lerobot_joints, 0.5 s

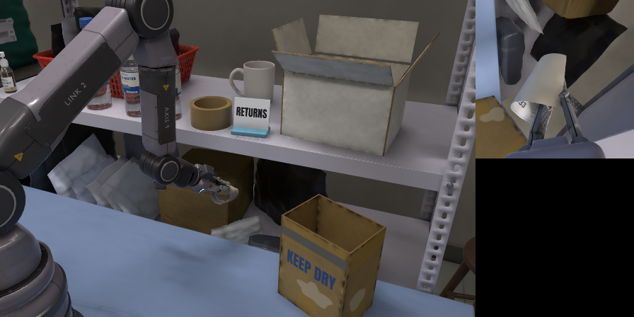R joints -27 51 133 5 -59 -139, 422 204 145, 75 32 -58, 6 84 54, 1. Camera 144 -581 640, 33 83 -45, 93 -37 0
{"j1.pos": -27.5, "j2.pos": 50.7, "j3.pos": 133.5, "j4.pos": 4.5, "j5.pos": -58.9, "j6.pos": -138.6, "grip.pos": 1}

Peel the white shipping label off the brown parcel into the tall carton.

{"j1.pos": -19.7, "j2.pos": 40.4, "j3.pos": 129.4, "j4.pos": 1.9, "j5.pos": -32.4, "j6.pos": -124.3, "grip.pos": 0}
